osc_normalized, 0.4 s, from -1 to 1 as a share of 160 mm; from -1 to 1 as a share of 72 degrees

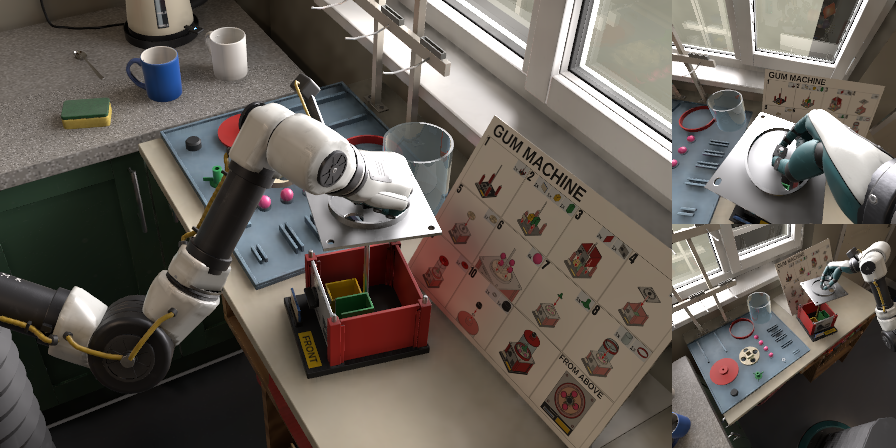R 576 -450 265, 22 41 -88, 89 -46 1, 6, tips 16 32 124, 15 61 125, 6 45 62, -10 43 56, -22 41 51. Base. Camera -37 -1048 969, 51 55 -66, 74 -68 0

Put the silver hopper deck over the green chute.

[0.004, 0.000, -0.414, 0.000, 0.002, 0.010, 1.00, 0.000, 0.000, 0.000, 0.000, 0.000, 0.000, 0.000, 0.000, 0.000, 0.000, 0.000, 0.000, 0.000, 0.000, 0.000, 0.000, 0.000, 0.000]
